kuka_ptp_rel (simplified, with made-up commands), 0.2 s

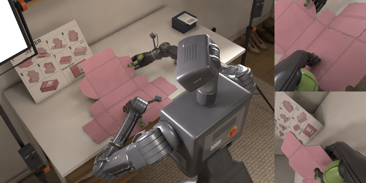R joints 58 25 -54 38 132 -55 25, 659 -117 903, -10 99 1, 86 9 -51, 26, tips 17 36 121, 20 74 125, 4 80 124, -12 83 122, -27 85 109. L joints 35 24 -59 120 16 -91 52, 409 33 817, -2 0 -100, -97 25 1, 93, tips 15 8 124, 21 -101 125, 4 -99 124, -12 -101 122, -28 -100 104. Torso joints 391. Base. Camera -431 566 2017, 58 -38 -72, -62 -78 -9

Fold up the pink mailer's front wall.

R: PTP_REL {A1 -0.36, A2 -0.15, A3 0.88, A4 0.02, A5 0.16, A6 0.40, A7 -1.96}
R: GRIP(42.7)
R: SET_thumb({thumb_x -1.9, thumb_y -16.4, thumb_z 4.1})
R: SET_index({index_x 0.9, index_y 4.9, index_z 1.3})
R: SET_middle({middle_x 0.0, middle_y -4.0, middle_z 0.5})
R: SET_ring({ring_x 0.0, ring_y -4.8, ring_z 0.0})
R: SET_little({little_x 0.1, little_y -5.7, little_z 0.5})
L: GRIP(92.9)
L: SET_middle({middle_x -0.3, middle_y -1.3, middle_z 0.7})
